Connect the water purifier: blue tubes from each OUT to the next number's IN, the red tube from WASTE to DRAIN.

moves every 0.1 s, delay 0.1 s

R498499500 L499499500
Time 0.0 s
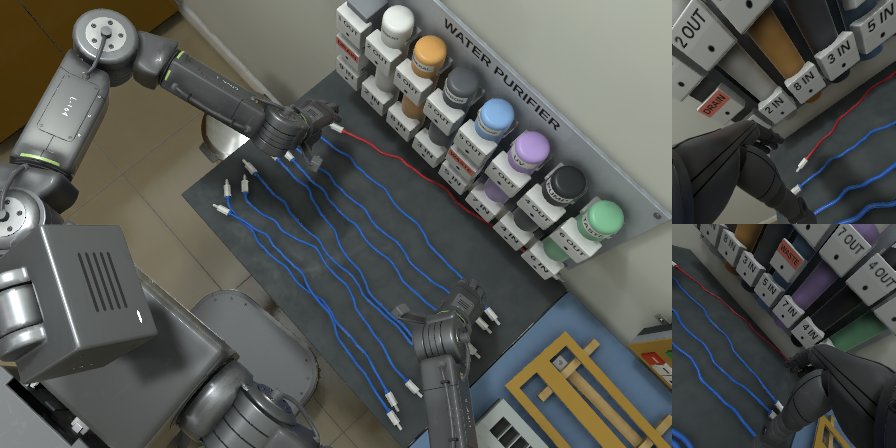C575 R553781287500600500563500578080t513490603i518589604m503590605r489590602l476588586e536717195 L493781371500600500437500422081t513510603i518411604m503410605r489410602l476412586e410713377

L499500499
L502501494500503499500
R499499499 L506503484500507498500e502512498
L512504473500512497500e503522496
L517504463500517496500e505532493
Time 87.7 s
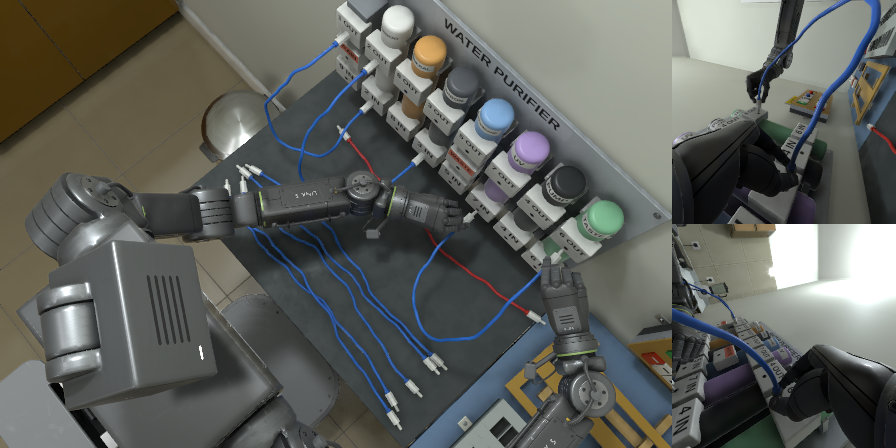C575 R587745298515551584459426553003t513528605i513551605m505538552r491536547l482535543e539740198 L560785327585552507452570553004t512472605i513450606m506462553r492464547l482465543e442763324

hold
hold
hold
hold
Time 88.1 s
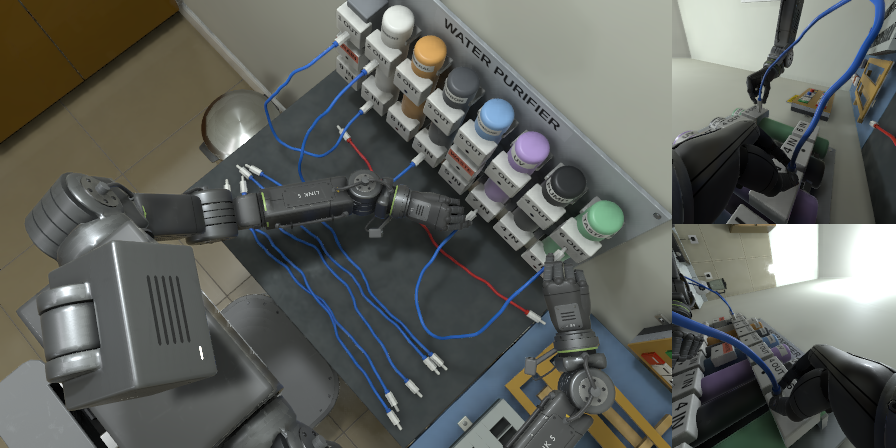C575 R588745298516551584459426553003t513528605i513551605m505538552r491536547l482535543e540740199 L561785327585552508453570553004t512472605i513450606m506462553r492464547l482465543e443763323

hold
R498499501
hold
hold
hold
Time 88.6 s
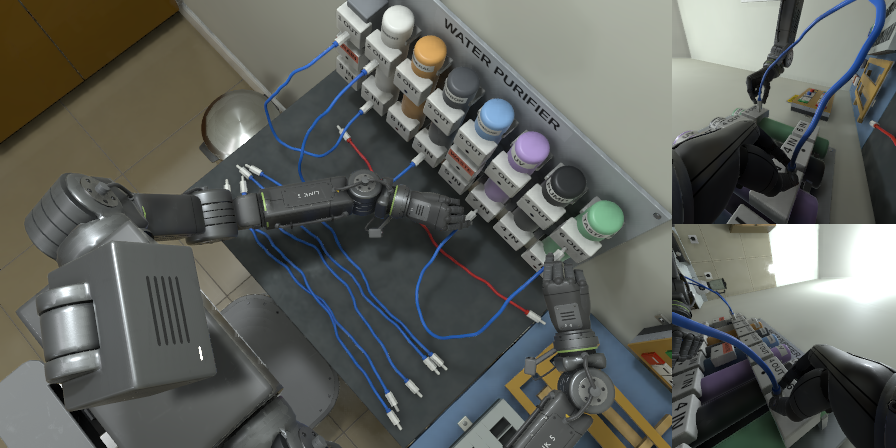C575 R588745299516551584459426553003t513528605i513551605m505538552r491536547l482535543e540741199 L561785328585552508452570553004t512472605i513450606m506462553r492464547l482465543e443763323

hold
R500499501499499500500t503521492i504480492m500500501r500500501l500500501 L499500501t503477491i504523490m500501501
R501499502499498501500t504531484i506471484 L500500502t505467483i507533481
R502499502t505533482i507469482 L501501503501501500500t505464481i507535479
R503501503500498500500t505534482i507468482r500501499 L502501504i507535478m500500499
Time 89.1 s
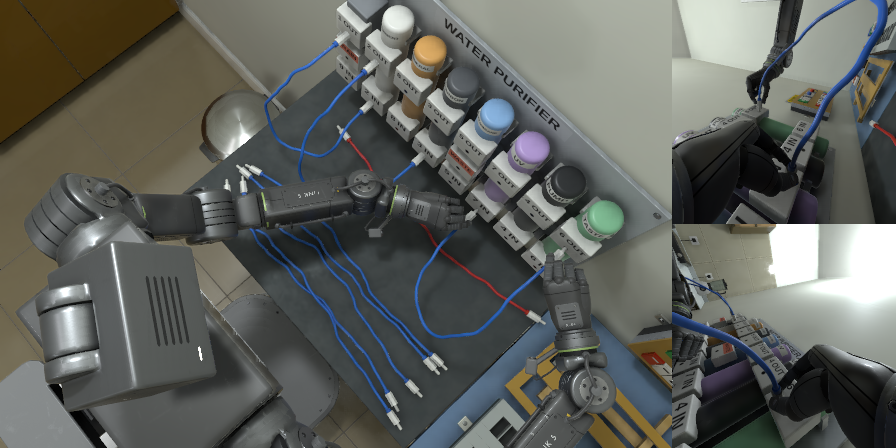C575 R589745299515552584458426553003t513529604i513550605m505538553r491536548l481535543e540740200 L561785328585552508453570553003t512472605i514451606m506463554r492464547l482465543e443762323

R504501505t504533482l500500499 L504501505501502499500
R505502506501499499500i507468481 L505501507
R506502506501499499500m500500499 L506501508501501499500
R507502506 Le507495506
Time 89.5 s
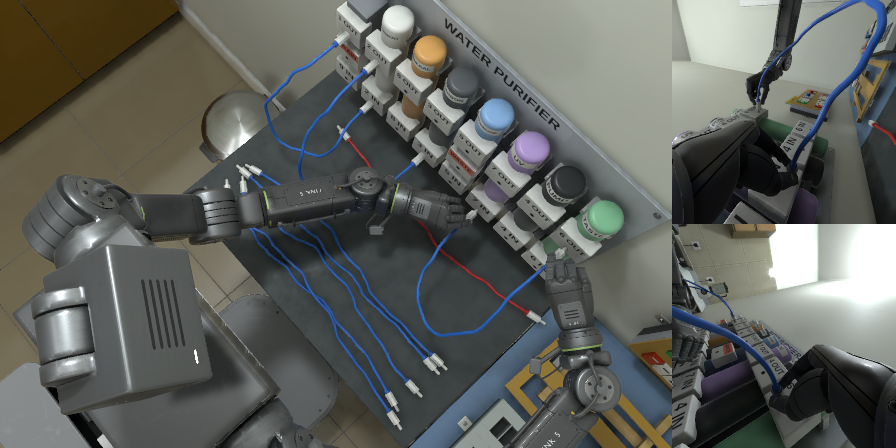C575 R589745299514551585457426551002t514529604i513550605m505538553r491536547l481535543e541740203 L562786329586551507454570555002t512471605i514451606m506463553r492464547l482465543e446761324

R505501505 L503500504499499501500
R505501506500500499500 L502500502498497502500
R507502507501499499500
R509503508501498498500 L503502503
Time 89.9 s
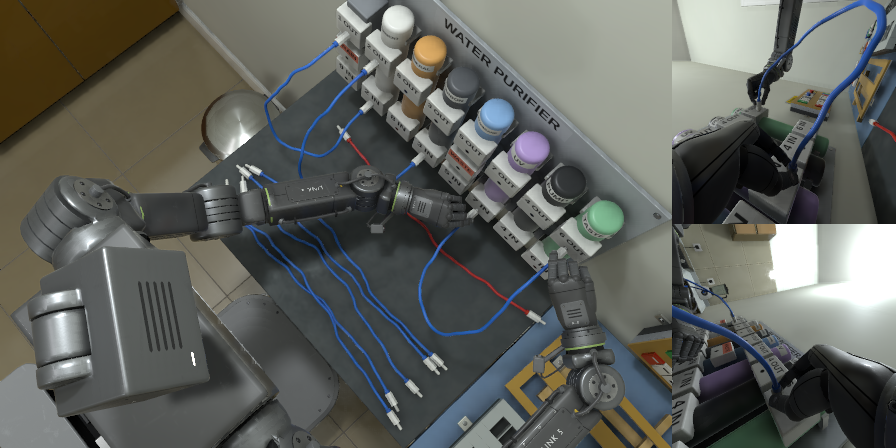C575 R590745300513550585456426550002t515530604i513550605m505538552r491536547l481535542e542740204 L562785329586551507454570554002t512471605i514451606m506463553r492464547l482465543e446760325

R511503509501498498500 L504502504
R511504510501498498500
R511504511 L505502505
R509503509500501500500 L504502505500500500500
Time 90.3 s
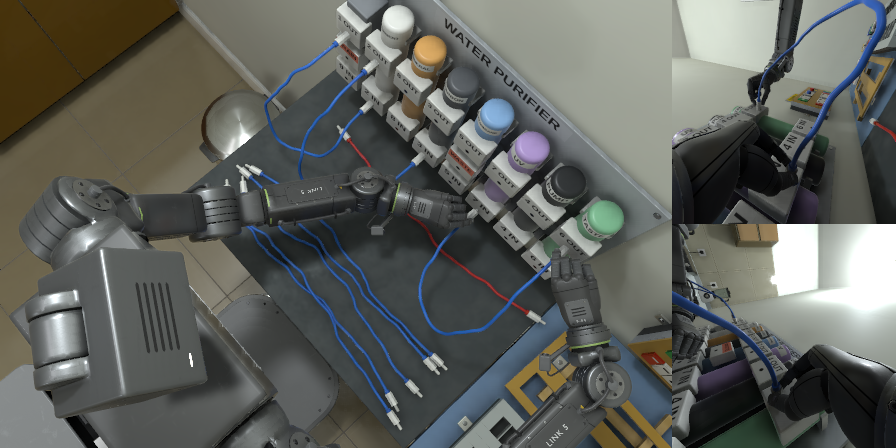C575 R592745301511548587452426547001t517530604i514551605m505538552r491536547l481535542e543740208 L562785329585552508452570553002t512471605i514451606m506463553r492464547l482465543e446760325

R504502506497505503500 L504502506501501499500
R498501504495508505500 L505501508502503498500
R498501504495507505500 L506501509502504497500t506464480i507534479e509494507
R500502505 L508501511502504497500e512491509
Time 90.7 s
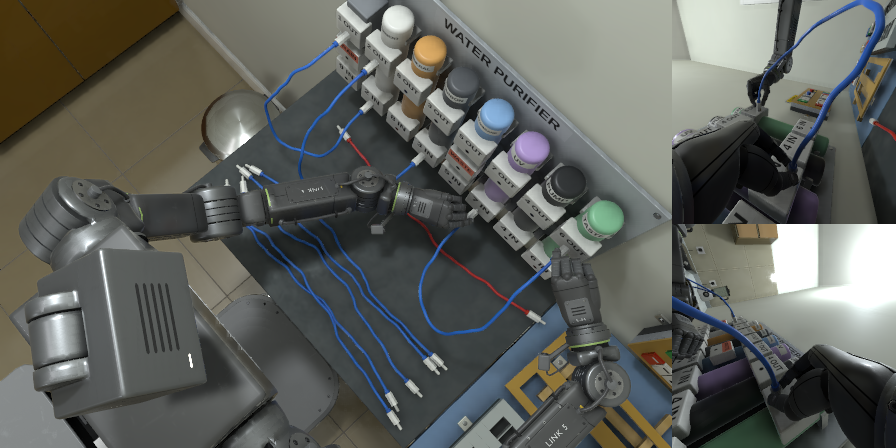C575 R591745301513550585455426550002t516529604i514550605m505538552r491536547l481535542e543740206 L563786329586551507454570555002t513471605i514451606m506463553r492464547l482465543e446760325

R502502506 L509502512502503498500e515490508
R503503506 L510502514e517489507
R504503506 L510503513501501499500e515489506
Le511492505
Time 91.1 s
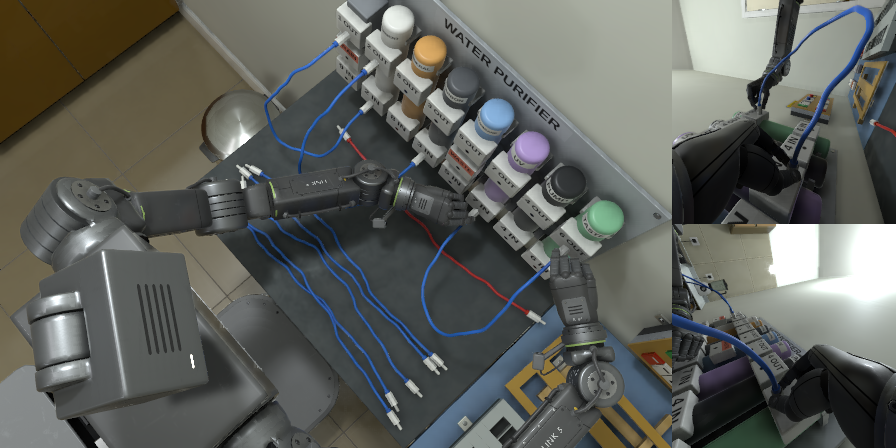C575 R591745301515552584458426553002t514529604i513550605m505538552r491536547l481535542e543740205 L564785331588548504459570559001t517470605i514450606m506463553r492464547l482465543e450757328

R502502504t504533482i506469482 L504502504498496502500
R500501502500500500500 L500500498496492505500
R499500502 L500500498496493505500
R499500502 L500500499
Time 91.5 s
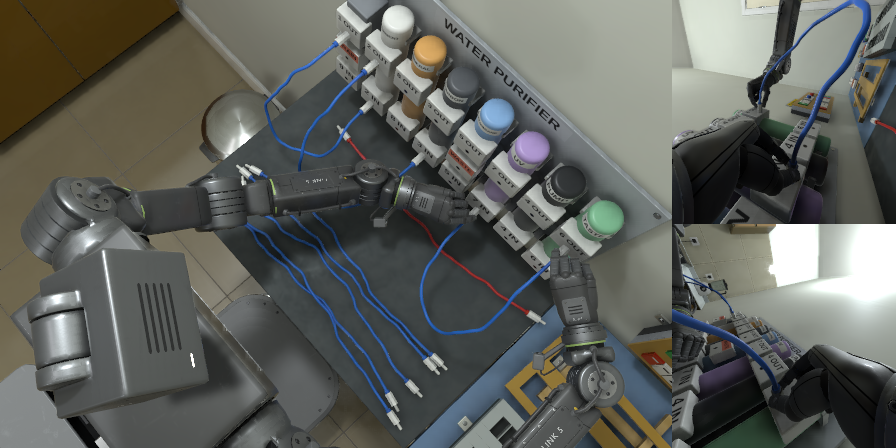C575 R591745301515552584458426553002t515529604i514550605m505538552r491536547l481535542e542740203 L564785330586550506455570555001t515470604i513450606m506463553r492464547l482465543e446759329

hold
Rt505534481i506469482
L500501501500499500500
hold
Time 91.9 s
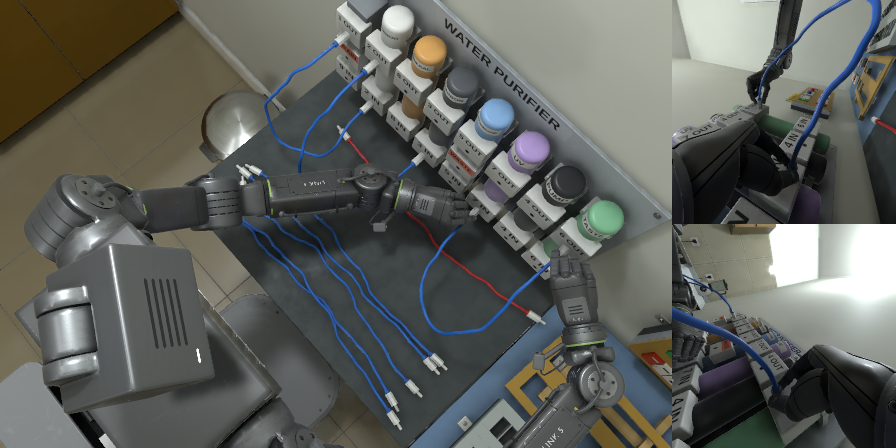C575 R591745301515552584458426553002t515529604i514550605m505538552r491536547l481535542e542740203 L564785330585551507453570554002t514470604i513450606m506463553r492464547l482465543e446760329

hold
hold
R498500500 L499500499
R496499499499501501500 L497500498499499501500
Lt506465481
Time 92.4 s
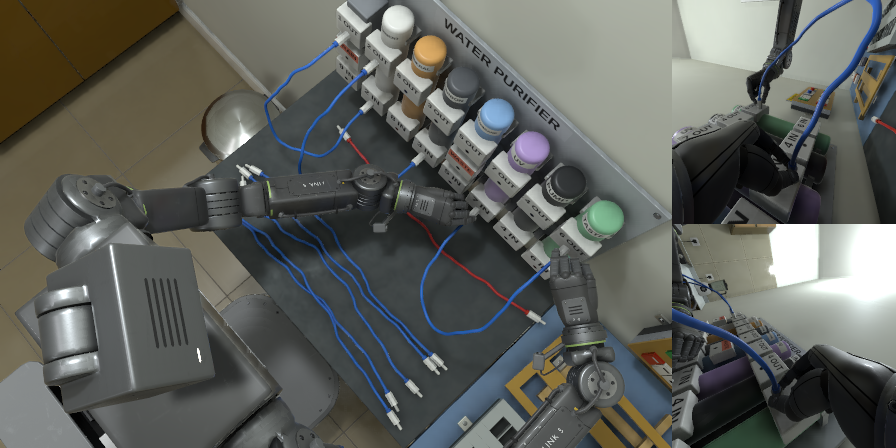C575 R591745301515552584458426553002t515529604i513550605m505538552r491536547l481535542e542740202 L563785330585552508453570553002t514470604i513450606m506463553r492464547l482465543e445760329

L497499498
hold
hold
Rt507534481i507469483
Rt506527487i505476488 Lt505472487i505528486
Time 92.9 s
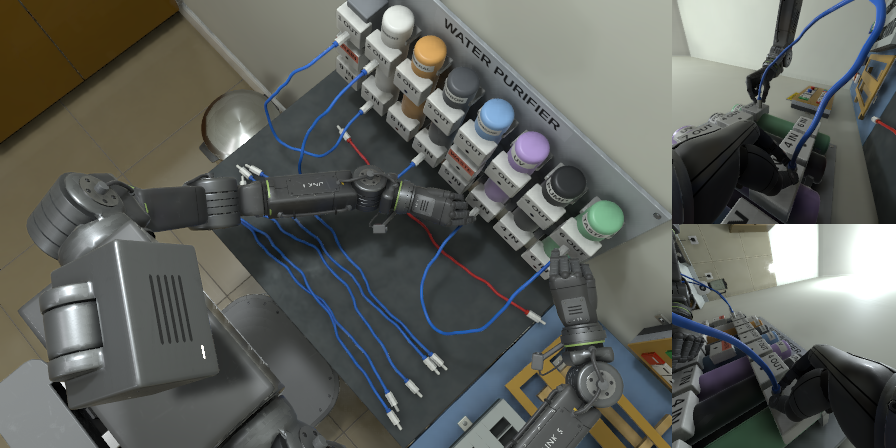C575 R591745301515553584459426554002t514529604i513550605m505538552r491536547l481535542e542739202 L563785330585552508452570552002t513471605i513450606m506463553r492464547l482465543e444760329

R497499500t502510497i502491497 L498500499t502490497i502510497
Rt500499500i500501500 L498499500t500501500i500499500
R496496495t500499500i500501500 L493497499t500501500
R495493489t500499500i499502500 L487493497t500502500i499499500
R495490485t501499500i500502500 L483491497i499499499
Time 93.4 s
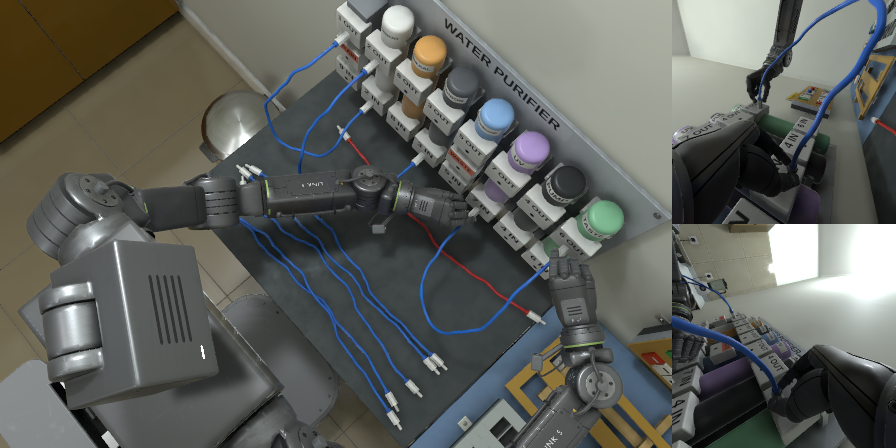C575 R590744300515553584459426554006t514526605i513552606m505538552r491536547l481535542e542739201 L563785330585552508452570552005t513473605i513448606m506463553r492464547l482465543e444760329

R494490485t500495500i500504500m500500501r500499501l500500501 L483490496t500505499i499495499m500500501r500501501l500501501
R496493490t499495500i500503500m500497503r500500503 L488493498t500505499i500495499m500502503r500501504l500500502
Rt499497500m500500505r500499504l501498504 Lt500504500m500501506r500501503l500501503
Rt499499500m500500505r500497504l501497504 Li500499500m499500504r500502503l501502505
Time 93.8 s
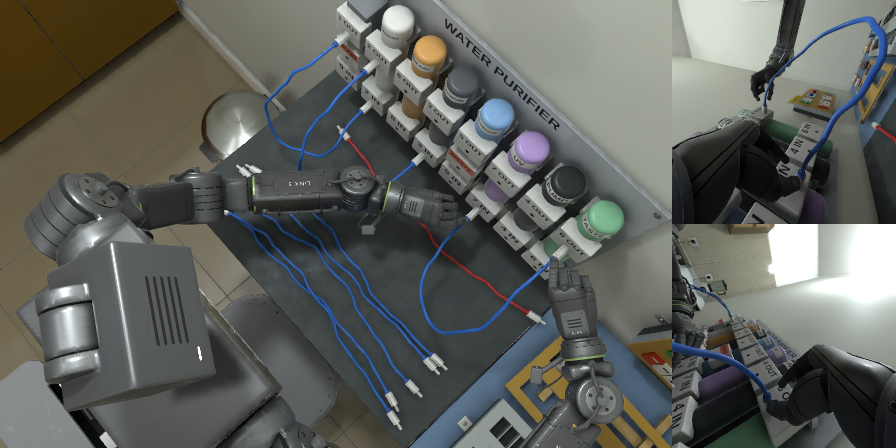C575 R589742295515553584459426554011t514522605i513555605m505536554r491536549l481535543e541737196 L557782328585552508452570552011t513477604i513444605m506464555r492465550l482465544e437762332

Rm500500504r500498505l501499505 Lm499500505r500501504
R498499500m500500502r500500503 Lm500500504r500501504l500500502
Rm500500502r500501503 Li500501500m500500504r500499503l500500502
Rm500500502r500500502l500500501 Lt500499500m500500502r500500502
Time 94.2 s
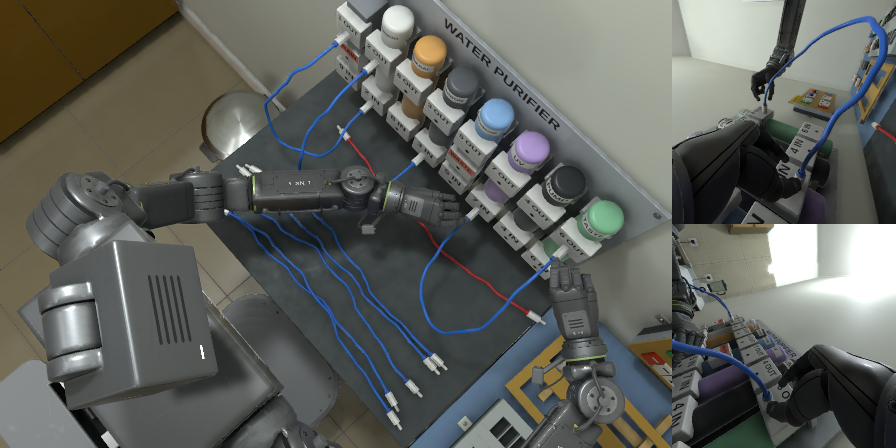C575 R589742295515553584459426554011t513522605i513556605m506537559r491534554l482533549e541737196 L558782329585552508452570552012t513478605i513443605m505464560r492466554l482467548e437762332

R498499499 Lm500499501
R498499499m500500502 L498498500
Rm500500502l501500501
hold
hold
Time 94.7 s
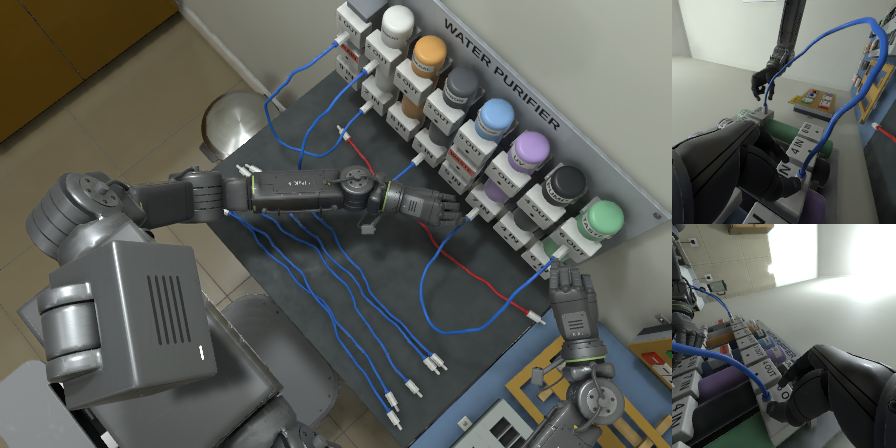C575 R589742295515553584459426554011t513522605i513556605m506536561r491534555l482533549e541737196 L557782329585552508452570552011t513477605i513444605m506463562r492466555l482467550e437762333

R496498497501501500500t500504500i500497500 L495503501501499500500t500496500i500503500
R495496493502502499500t499506500i500495500 L490507501502498500500t500494500i500505500
R493495488504505498500i500495500 L483512500503497500500i501506500
R491493484506507498500t500506500i501494500 L476516500505496500500t500494500i501506500
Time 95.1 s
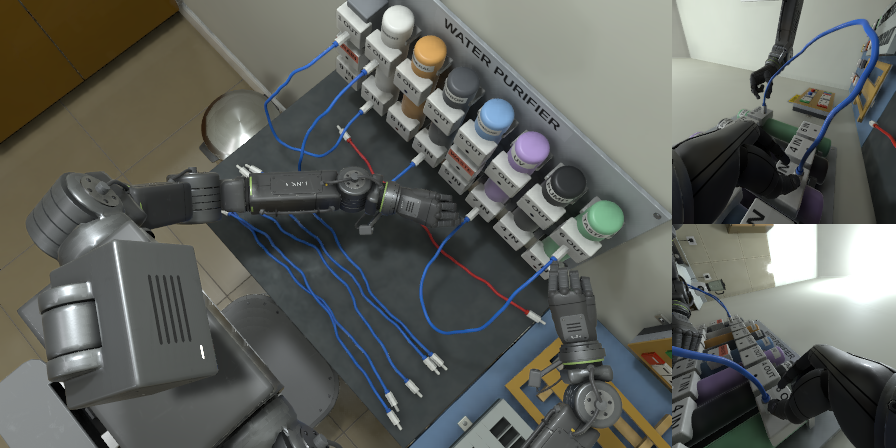C575 R588741293517552584460426553006t513526605i513553606m506536562r491534555l482533550e540737194 L556784329585552510451569553006t513473605i513447606m506463562r492466555l482467550e436762332

R488493480507509498500t500502500i500497500 L468521500506495501500t500498500i500503500
R486492476508511498500t501506498i501494498r500500499l500500499e471513478 L460525500507494502500t500494498i500506498r500500499
R484493474509512499500t500502500i500498500r501500500l500499500 L451525501507493503500t500498500i500502500r499500500
R483495473509514501500t500504499i500496499r500500499 L444524501508493505500t500496499i501504499
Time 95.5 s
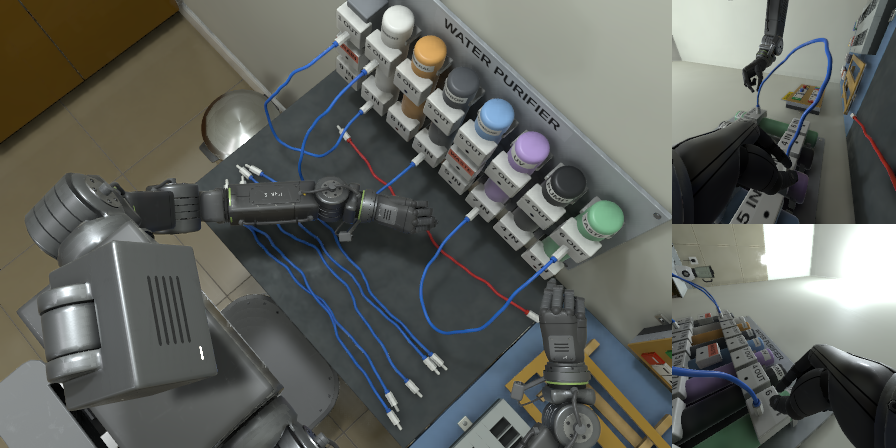C575 R585738286528544586464422551000t513531604i514547605m506536562r492534555l482533550e532740186 L544791329583553519446565554000t513468604i514453605m506463562r492466555l482467550e426766328

R483497473508514502500t500506498i501494498m500500498r500500498l500500499 L439521502508493507500t500493498i501507498m500500498r500500498l500500498
R483500474507515503500t500500501i500501500m500500501r500500501l500501500 L438519501507491508500t500501500i500499500m500500501r500500501l500501500
R483504477506514503500t500498501r500500501 L443515499506488509500m500500501r500500501l500500501
R484508480504514503500l500500501 L450513497505484509500i500498501
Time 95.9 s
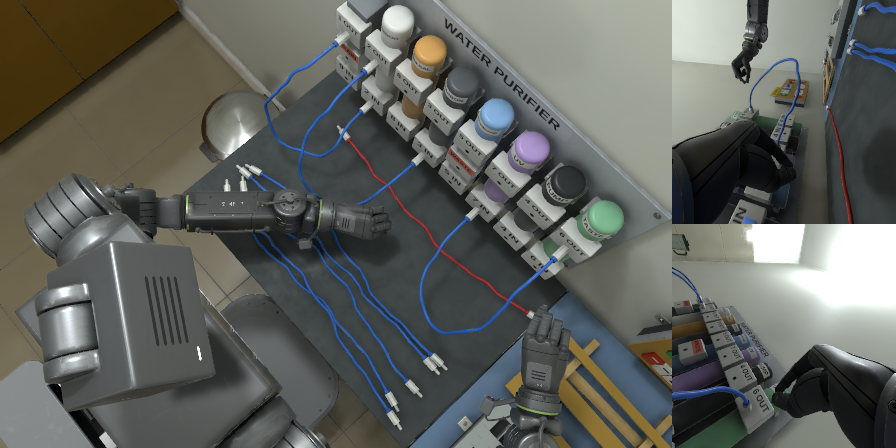C575 R579738275543536583477416549000t513533605i514546605m506536562r492534555l482533550e513747178 L520800330574558534434553553000t513467604i514454605m506463562r491467555l482468550e401766326

R485511483501513502500i500501501 L460509495505481510500
R487513487499511501500 L469507494504479509500
R488515490498509500500 L476504494503479509500
R490515492497508500500 L481503494502478508500
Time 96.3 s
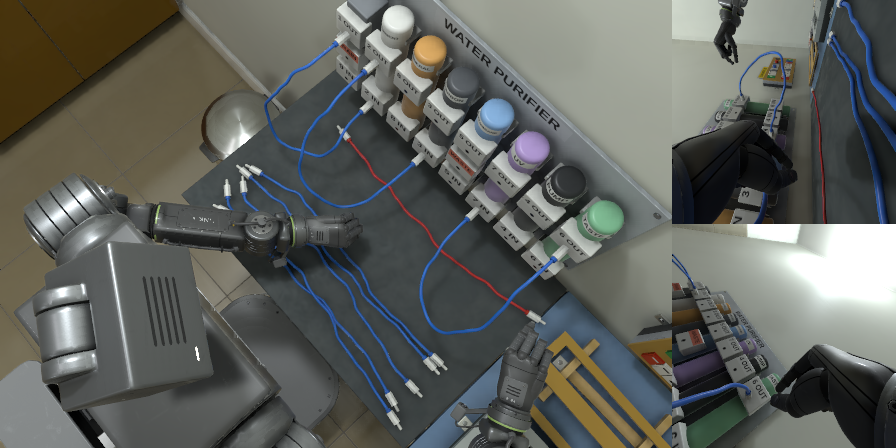C575 R575742270554537576486415551000t513532605i514547606m506536563r492534555l482533550e501750175 L508803329556563553417542538000t513468604i514453605m506463563r491466556l482467550e392765323

R490516493497508500500 L484502493502478508500
R490515494497508500500 L486502493502478508500e503507469
R490516494496507500500 L486502494502478508500
R490516494496507500500 L486502494502478508500
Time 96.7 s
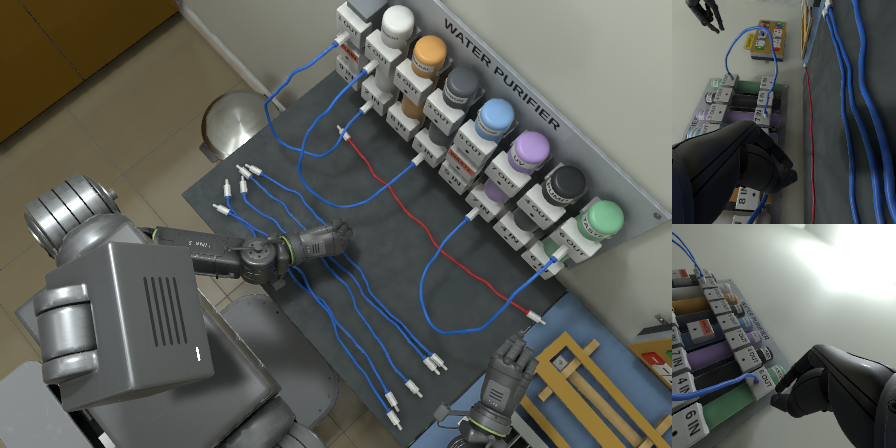C575 R572748267561539568491418556000t513532605i514547606m506536563r492534555l482533550e493751175 L502804328534566567407533515000t513468604i514453605m506463563r491466556l482467550e392767313

R490516494496507500500 L486502494502478508500
R490516494496508500500 L486502494502478508500
R490517494495508500500 L486502496501478508500e515503476
R490521494494509500500 L485502499502478507500e516503484
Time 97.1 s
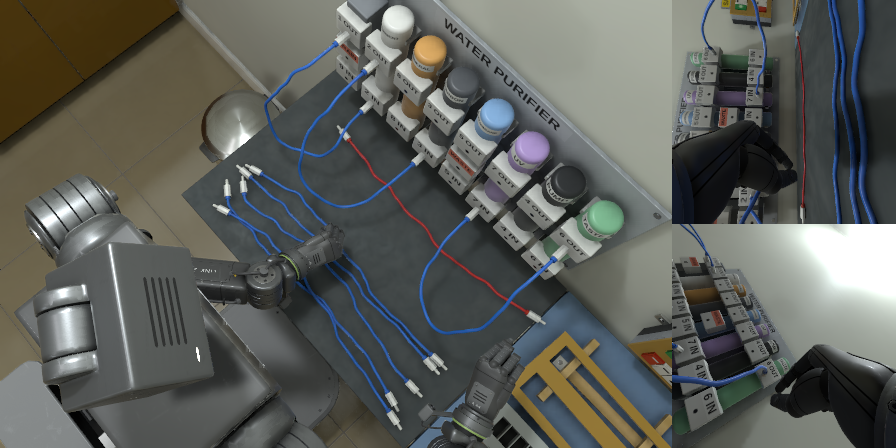C575 R569754264567543560497421561000t513532605i514547606m506536563r492534555l482533550e486752175 L496805326508567574403523489000t513468604i514453605m506463563r491466556l482467550e396769300

R489528494492511500500 L483502503502478506500
R488535495489513501500 L481503507502479504500
R489540495486515502500 L480503513502481502500
R489544495484516503500 L480504516502484500500
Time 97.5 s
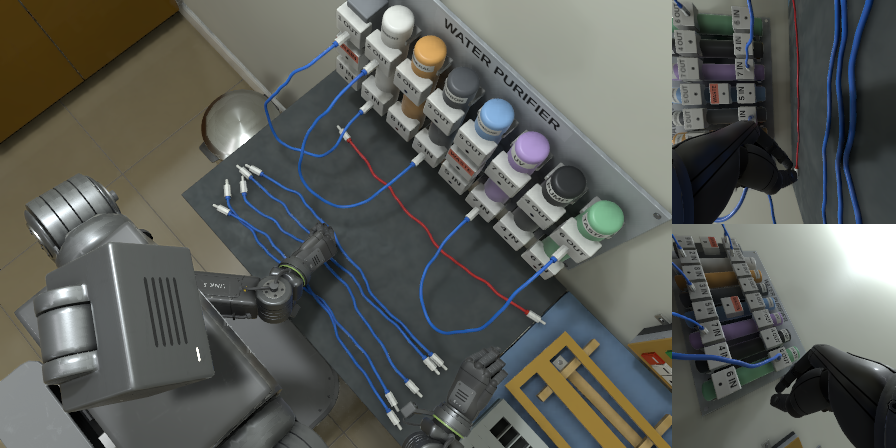C575 R566766262575550544507428570000t513532605i514547606m506536563r492534555l482533550e477753177 L489805328485565575408519465000t513468604i514453605m506463563r491466556l482467550e400769295

R491546496483516504500 L481504520502488498500
R492546498483515504500 L483503523502491497500
R493546499483515504500 L483503525503494496500
R494546499482515504500e504507509 L484503526503495495500
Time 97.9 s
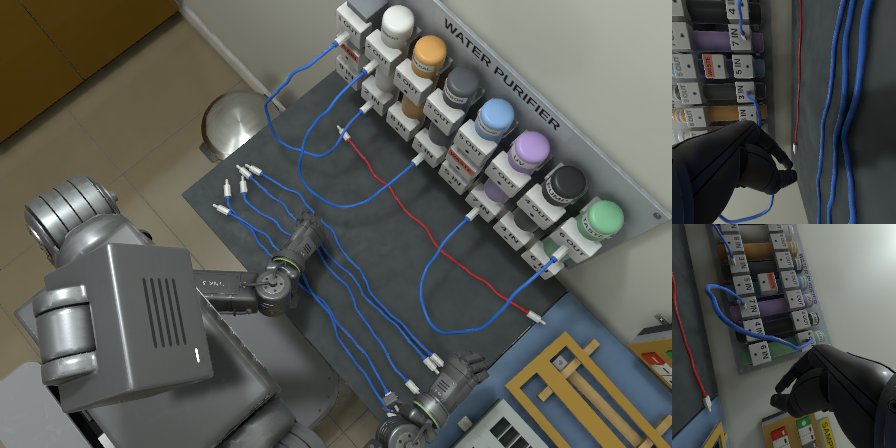C575 R563781260578559521522442579000t513532605i514547606m506536563r492534555l482533550e475754178 L483807334478564574413522455000t513468604i514453605m506463563r491466556l482467550e399769295

R496545500482514504500 L486503528502496495500
R500545503482514505500 L490504530501496495500
R508544510482513506500 L498504536500496497500
R519541517482513506500 L507505542499496500500
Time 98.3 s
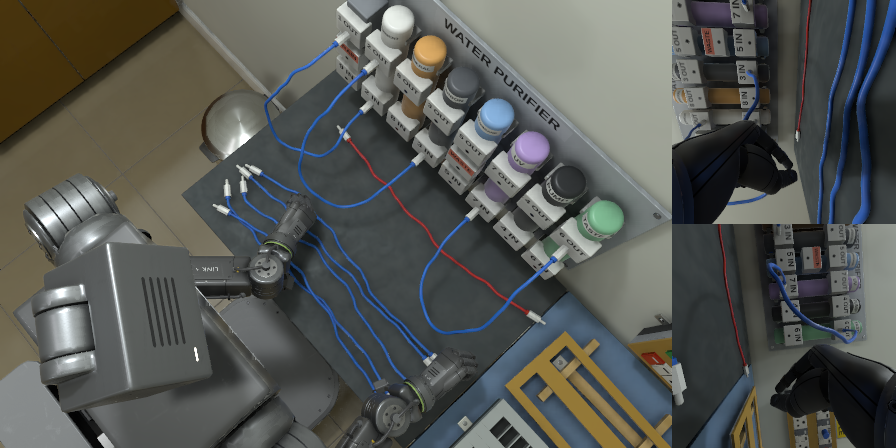C575 R563798259576564493540461583000t513531605i514547606m506536563r492534555l482533550e476758184 L479808345478564574417528451000t513468604i514453605m506463563r491466556l482467550e396768299

R532534526483510506500 L519506549497496504500e529506525
R542527534484508506500 L530506553495496506500
R549518539487505507500 L538506553493496508500
R551510540490503506500 L541505550492497509500
